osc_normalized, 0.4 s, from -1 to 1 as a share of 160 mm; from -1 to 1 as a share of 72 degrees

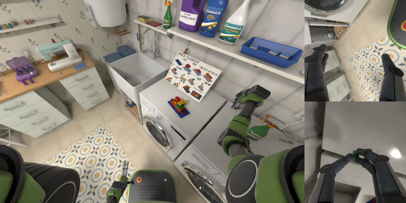R 593 -644 920, 0 0 -100, -92 39 0, 4, tips 0 -13 144, 12 11 147, -12 5 145. L 202 219 512, 72 0 -69, -69 0 -72, 126, tips 0 75 145, 12 -74 147, -12 -74 147. Base. Head 0 52. Camera 108 -2 1595, 62 0 -78, 0 -100 0

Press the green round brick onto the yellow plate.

[0.015, 0.653, 0.157, -0.002, 0.012, 0.150, 1.00, 0.000, 0.000, 0.000, 0.000, -0.006, -0.003, 0.000, 0.000, 0.000, 0.000, 0.002, 0.000, 0.000, 0.000, 0.000, -1.00, 0.000, 0.000, 0.000, 0.000, 0.000, 0.000, 0.000, 0.000, 0.000, 0.000, 0.000, 0.000, 0.000, 0.000]
